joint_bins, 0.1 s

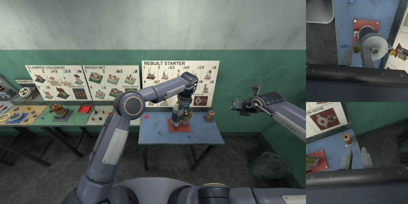R joints 93 31 88 101 113 -48 26, 484 -476 261, 56 -15 -82, -26 -97 0, 21. L joints -33 68 24 46 143 -86 144, 506 -170 218, 0 0 -100, 100 -1 0, 21. Torso joints 535. Base. Head 0 45. Camera 54 -3 749, 71 0 -71, 0 -100 0

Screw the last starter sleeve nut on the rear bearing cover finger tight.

128 128 128 128 128 128 128 50 128 128 128 128 128 128 128 0 128 128 128 128 128 128
